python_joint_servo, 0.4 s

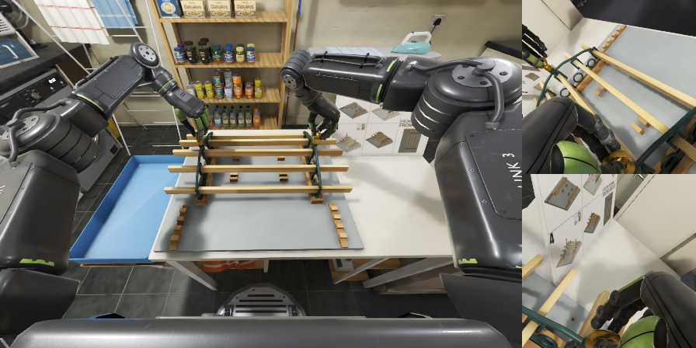R joints 107 16 -111 67 83 -107 132, 582 -189 192, 2 0 -100, 6 -100 0, 7, tips 14 36 124, 28 56 126, 5 60 126, -13 51 121, -28 54 110. L joints 91 29 -78 43 119 -99 -88, 571 211 192, -1 0 -100, 30 95 -1, 6, tips 16 -39 124, 21 -62 126, 5 -57 125, -13 -54 122, -28 -56 109. Torso joints 402. Base. Head 0 50. Camera 103 0 546, 64 0 -77, 0 -100 0
right.servo_j([1.860, 0.274, -1.929, 1.170, 1.452, -1.863, 2.297])
right.gripper.move(0.007)
right.move_thumb(0.014, 0.036, 0.124)
right.move_index(0.028, 0.056, 0.126)
right.move_middle(0.005, 0.060, 0.126)
right.move_ring(-0.013, 0.051, 0.121)
right.move_little(-0.028, 0.054, 0.110)
left.servo_j([1.583, 0.508, -1.361, 0.758, 2.080, -1.735, -1.530])
left.gripper.move(0.006)
left.move_thumb(0.016, -0.039, 0.124)
left.move_index(0.021, -0.062, 0.126)
left.move_middle(0.005, -0.057, 0.125)
left.move_ring(-0.013, -0.054, 0.122)
left.move_little(-0.028, -0.056, 0.109)
torso.move(0.402)
base.move(0.000, 0.000, 0.000)
head.move(-0.001, 0.870)

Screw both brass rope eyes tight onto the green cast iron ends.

right.servo_j([1.979, 0.467, -1.963, 1.521, 1.318, -1.569, 1.878])
right.gripper.move(0.023)
right.move_thumb(0.015, 0.028, 0.124)
right.move_index(0.023, 0.065, 0.125)
right.move_middle(0.004, 0.066, 0.125)
right.move_ring(-0.013, 0.066, 0.122)
right.move_little(-0.028, 0.068, 0.109)
left.servo_j([1.609, 0.769, -1.404, 1.244, 1.983, -1.298, -0.777])
left.gripper.move(0.022)
left.move_thumb(0.015, -0.028, 0.124)
left.move_index(0.021, -0.066, 0.125)
left.move_middle(0.005, -0.065, 0.125)
left.move_ring(-0.013, -0.066, 0.122)
left.move_little(-0.028, -0.068, 0.110)
